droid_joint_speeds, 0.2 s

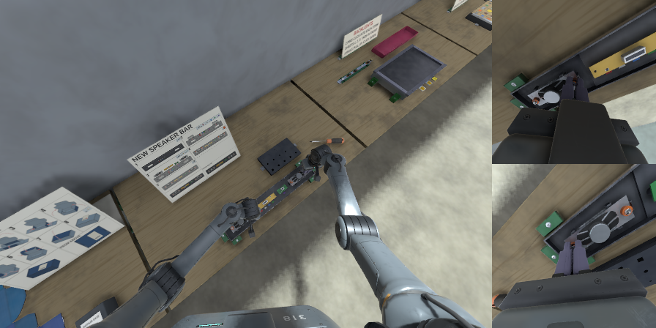R joints 24 13 3 47 -32 -69 16, 524 -354 38, 0 0 -100, -10 99 0, 7. L joints 7 3 -47 77 -34 -78 71, 310 -25 37, 0 0 -100, -15 -99 0, 8. Torso joints 636. Base. Head -4 68. Camera 217 -4 944, 37 -3 -93, -7 -100 0

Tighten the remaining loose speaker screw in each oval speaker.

[0.00, 0.00, 0.00, 0.00, 0.00, 0.00, 0.00, 1.00, 0.00, 0.00, 0.00, 0.00, 0.00, 0.00, 0.00, 1.00, 0.000, 0.000, 0.000, 0.00, 0.00, 0.00]
